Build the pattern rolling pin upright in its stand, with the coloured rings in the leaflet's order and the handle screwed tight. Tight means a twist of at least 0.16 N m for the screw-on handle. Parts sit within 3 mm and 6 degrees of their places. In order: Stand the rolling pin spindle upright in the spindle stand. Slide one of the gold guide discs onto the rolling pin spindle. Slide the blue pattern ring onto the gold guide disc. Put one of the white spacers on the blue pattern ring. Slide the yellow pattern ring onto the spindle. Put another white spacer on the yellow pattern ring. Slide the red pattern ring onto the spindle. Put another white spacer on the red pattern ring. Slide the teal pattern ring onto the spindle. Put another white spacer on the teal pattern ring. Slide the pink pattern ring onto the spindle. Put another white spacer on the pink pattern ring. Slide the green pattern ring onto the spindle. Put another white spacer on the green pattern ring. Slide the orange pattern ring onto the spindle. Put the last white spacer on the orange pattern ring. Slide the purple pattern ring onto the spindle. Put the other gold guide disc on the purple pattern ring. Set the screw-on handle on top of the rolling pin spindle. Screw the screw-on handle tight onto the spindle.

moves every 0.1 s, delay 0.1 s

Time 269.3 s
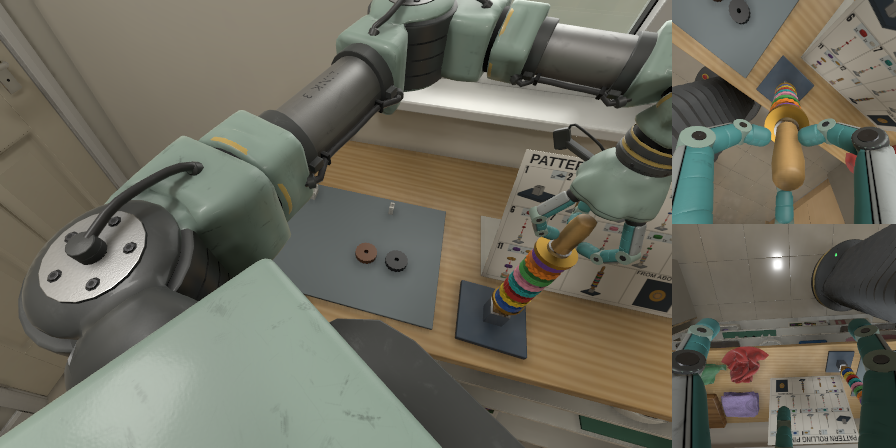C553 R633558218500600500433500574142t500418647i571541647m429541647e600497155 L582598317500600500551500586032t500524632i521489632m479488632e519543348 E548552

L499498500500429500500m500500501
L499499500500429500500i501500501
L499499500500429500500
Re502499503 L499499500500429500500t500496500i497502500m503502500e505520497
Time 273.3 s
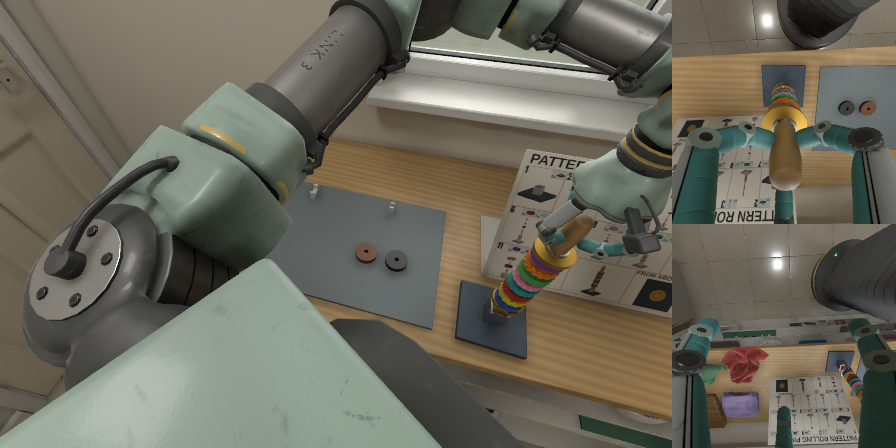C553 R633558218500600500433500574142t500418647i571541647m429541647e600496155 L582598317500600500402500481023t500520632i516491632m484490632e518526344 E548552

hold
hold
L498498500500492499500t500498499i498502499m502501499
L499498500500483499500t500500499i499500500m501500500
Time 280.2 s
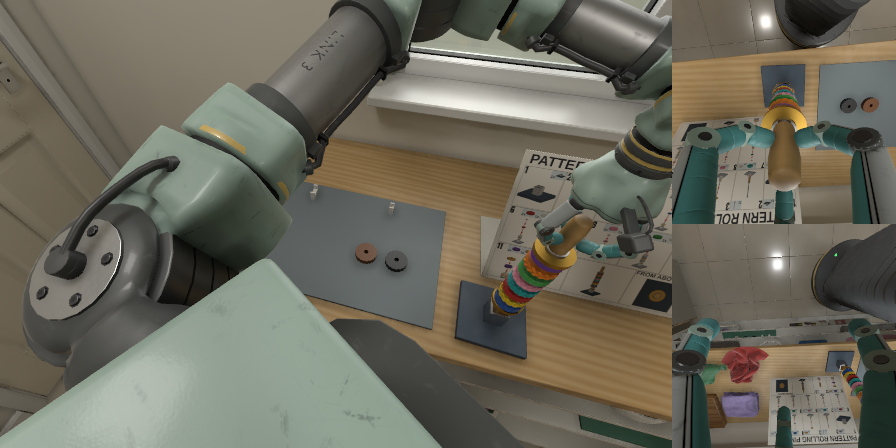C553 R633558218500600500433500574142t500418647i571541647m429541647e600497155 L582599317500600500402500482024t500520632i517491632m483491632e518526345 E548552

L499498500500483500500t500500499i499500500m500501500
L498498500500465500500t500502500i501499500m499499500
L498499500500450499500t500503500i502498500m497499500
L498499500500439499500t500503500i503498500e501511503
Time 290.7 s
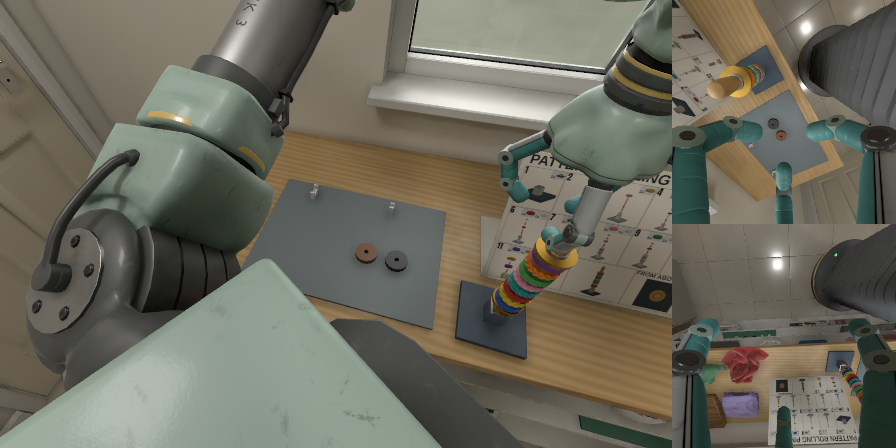C553 R633558218500600500433500574142t500418647i571541647m429541647e600497155 L559574309499600500472500404050t500533634i528484634m472484633e501512349 E548552

hold
hold
L498500500
hold
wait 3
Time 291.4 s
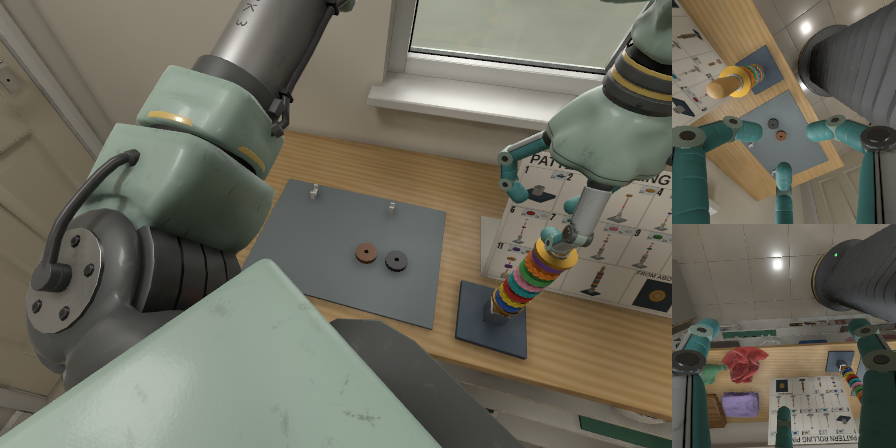C553 R633558218500600500433500574142t500418647i571541647m429541647e600497155 L559574309499600500472500404050t500533634i528484634m472484633e501513349 E548552

hold
hold
hold
hold
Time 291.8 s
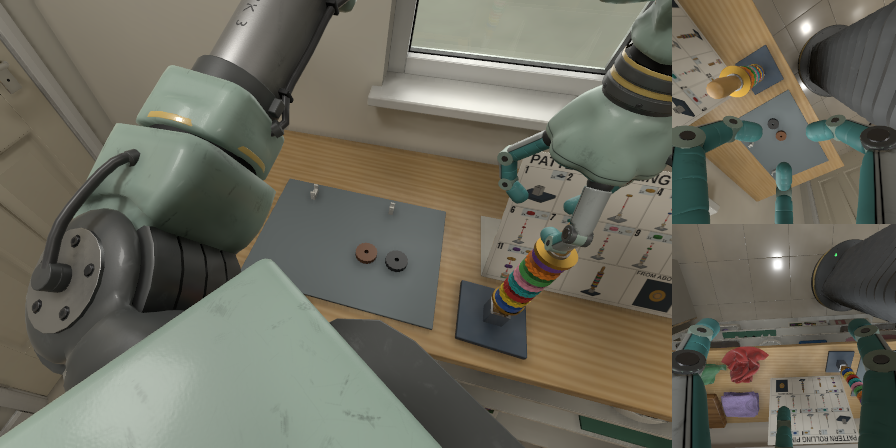C553 R633558218500600500433500574142t500418647i571541647m429541647e600497155 L559574309499600500472500404050t500533634i528484634m472484633e501513349 E548552

hold
hold
hold
hold
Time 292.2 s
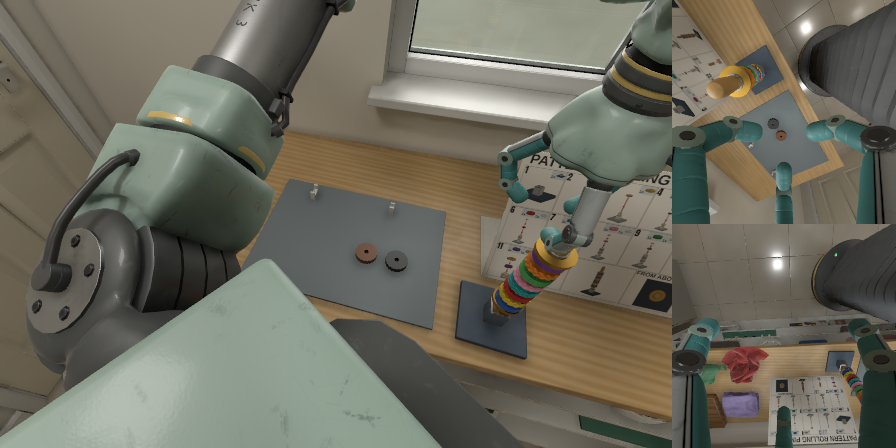C553 R633558218500600500433500574142t500418647i571541647m429541647e600497155 L559574309499600500472500404050t500533634i528484634m472484633e501513349 E548552

done
